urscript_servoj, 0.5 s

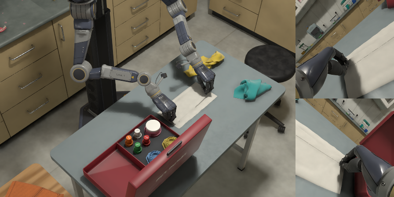R joints 51 25 -87 83 -13 -45 52, 555 -133 819, 26 0 -97, 97 0 26, 0, tips 14 45 124, 24 47 125, 5 48 124, -10 43 56, -22 42 51. L joints 46 34 -90 79 -4 -40 52, 573 123 820, 25 -3 -97, -96 11 -25, 0, tips 16 -45 122, 23 -53 125, 5 -49 123, -10 -43 56, -22 -42 51. Torso joints 654. Base. Camera 1310 -1147 2353, -45 50 -74, 74 67 0
servoj([0.8850, 0.4414, -1.5245, 1.4399, -0.2330, -0.7785, 0.9095]) # right
rq_move(255) # right
set_thumb([0.014, 0.045, 0.124]) # right
set_index([0.024, 0.047, 0.125]) # right
set_middle([0.005, 0.048, 0.124]) # right
set_ring([-0.010, 0.043, 0.056]) # right
set_little([-0.022, 0.042, 0.051]) # right
servoj([0.8105, 0.5957, -1.5760, 1.3750, -0.0771, -0.7018, 0.9125]) # left
rq_move(255) # left
set_thumb([0.016, -0.045, 0.122]) # left
set_index([0.023, -0.053, 0.125]) # left
set_middle([0.005, -0.049, 0.123]) # left
set_ring([-0.010, -0.043, 0.056]) # left
set_little([-0.022, -0.042, 0.051]) # left
set_torso([0.654])
set_base([0.000, 0.000, 0.0000])

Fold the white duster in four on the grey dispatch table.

servoj([0.8735, 0.4720, -1.5120, 1.4879, -0.1872, -0.8307, 0.8866]) # right
set_thumb([0.017, 0.061, 0.117]) # right
set_index([0.021, 0.039, 0.121]) # right
set_middle([0.005, 0.041, 0.121]) # right
set_ring([-0.011, 0.043, 0.056]) # right
set_little([-0.021, 0.042, 0.051]) # right
servoj([0.8044, 0.6386, -1.5770, 1.4156, -0.0295, -0.7457, 0.9069]) # left
set_thumb([0.017, -0.055, 0.118]) # left
set_index([0.022, -0.047, 0.122]) # left
set_middle([0.005, -0.046, 0.121]) # left
set_little([-0.021, -0.041, 0.051]) # left
